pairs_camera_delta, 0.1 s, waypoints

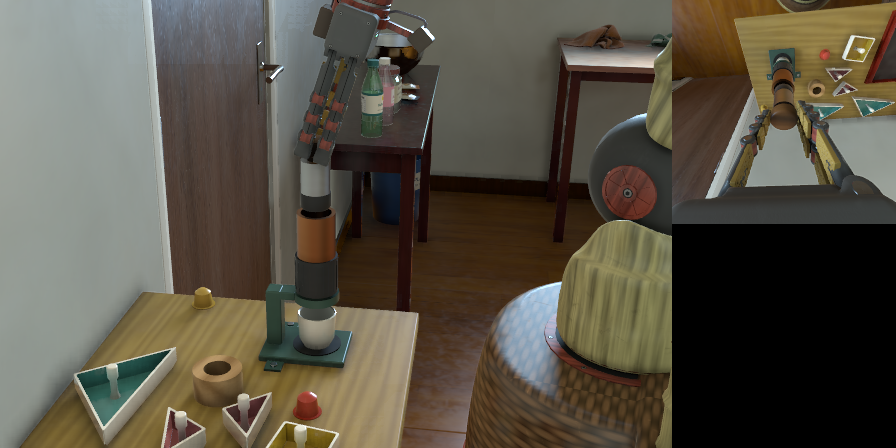R -21 -108 1124, -30 86 42, -19 38 -91, 42. Camera 646, 0 -92 -39

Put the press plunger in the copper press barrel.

position x=+1 y=+12 z=+5 rotation rx=+0.2 ry=-0.1 rz=-0.3 grip=-8
